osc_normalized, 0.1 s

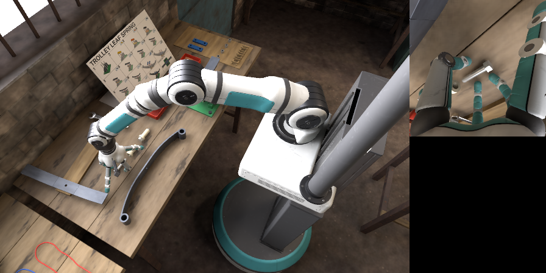R 649 301 865, 0 -2 -100, 100 -5 0, 49, tips 0 -33 147, 112 -37 130, 19 27 147, -19 26 147, -112 -37 130. Base. Camera 84 594 1923, 25 -47 -85, -89 -46 0

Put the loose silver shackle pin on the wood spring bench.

[-0.002, -0.001, 0.022, 0.000, 0.000, 0.000, 0.37, 0.000, 0.000, 0.000, 0.000, 0.000, 0.000, 0.000, 0.000, 0.000, 0.000, 0.000, 0.000, 0.000, 0.000, 0.000, 0.000, 0.000, 0.000]
